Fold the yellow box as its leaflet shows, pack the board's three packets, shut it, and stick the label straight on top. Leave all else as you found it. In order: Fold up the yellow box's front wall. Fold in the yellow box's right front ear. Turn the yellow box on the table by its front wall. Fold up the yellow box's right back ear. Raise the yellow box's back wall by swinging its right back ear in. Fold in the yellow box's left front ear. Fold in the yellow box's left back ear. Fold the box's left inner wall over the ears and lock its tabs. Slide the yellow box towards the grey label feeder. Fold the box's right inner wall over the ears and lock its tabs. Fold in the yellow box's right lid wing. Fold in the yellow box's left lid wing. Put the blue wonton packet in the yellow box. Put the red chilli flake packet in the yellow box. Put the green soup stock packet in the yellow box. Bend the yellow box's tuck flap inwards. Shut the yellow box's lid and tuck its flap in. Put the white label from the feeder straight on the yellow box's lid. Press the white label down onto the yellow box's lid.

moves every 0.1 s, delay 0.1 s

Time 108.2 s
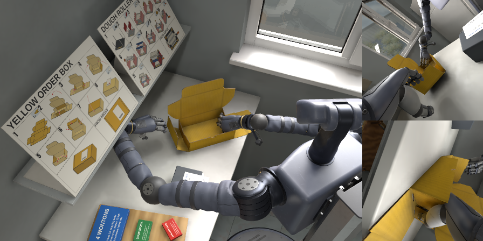C549 R552813517483553583407519468000t513539624i520552626m505550623r487546621l473549609e660792488 L471790478524590536408533478070t515495625i521411625m504410625r487410622l473408608e479760396

L499502504
hold
L501503504t500498500i500503500m500503500r500503500l500502501
L504507505500500497500t500495500m500502500
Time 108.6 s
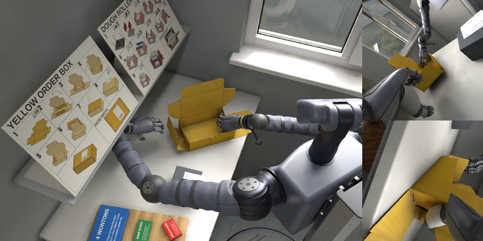C549 R552813517483553583407519468000t513539624i520552626m505550623r487546621l473549609e660792488 L470790478524590536408533478070t515496625i521411625m504410625r487410622l473408608e478760396

L508512507500501493500t500498500i500502500m500502500
L510515507500502492500t500494500i500503500m500502500
L511514507500502492500t500501500i500501500m500501500
L510514507499501493500i500499500
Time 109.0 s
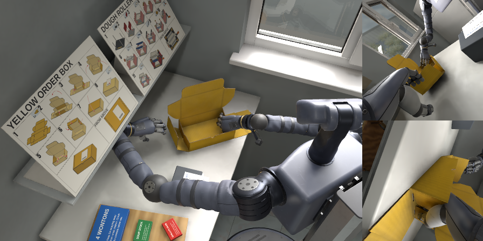C549 R552813517483553583407519468000t513539624i520552626m505550623r487546621l473549609e660792488 L473793479530588536410539479065t515492625i521413625m504412625r487412622l473410609e480762398

L510514507499501492500t500499500i500502500m500503500r500503500l500503500
L512514507500502491500t500495500i500503500m500501500
L514513508500502489500t500498500i500502500m500502500
L517512509500503486500t500495500i500503500m500503500
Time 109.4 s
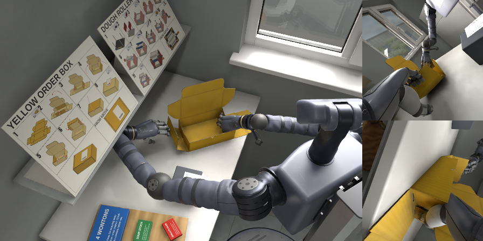C549 R552813517483553583407519468000t513539624i520552626m505550623r487546621l473549609e660792488 L479799481543583535416551481060t515490625i521416625m504415625r488415622l473413609e483766403

L519512509500503484500t500492499i500505500m500504500
L521509510499502484500t500494500i500503500m500502500
L521507511498502484500t500501500i500499500m500499500
L522505512497502484500t500507500i500496500m500498500
